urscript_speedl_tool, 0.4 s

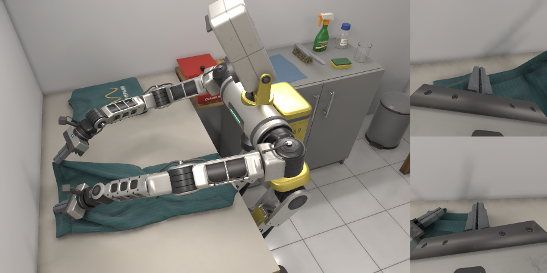R -539 854 805, -70 56 -44, -53 0 85, 2. L -507 925 644, -87 48 7, 8 0 100, 2. Base. Camera 1748, -1 68 73, 100 1 0

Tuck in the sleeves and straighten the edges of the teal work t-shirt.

speedl(in_tool([0.002, -0.006, 0.003, -0.01, 0.00, 0.01]), a=5) # right
rq_move(253) # right
speedl(in_tool([-0.013, 0.004, 0.006, 0.00, 0.00, 0.00]), a=5) # left
rq_move(249) # left
set_base([0.000, 0.000, 0.000])
